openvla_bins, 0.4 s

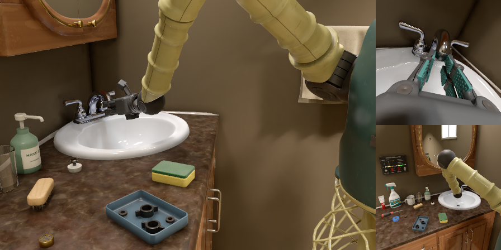R -269 -63 1210, -68 5 73, 70 -24 67, 23. Camera 397, 1 -95 -31

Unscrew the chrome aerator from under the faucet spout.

126 130 126 136 174 135 0
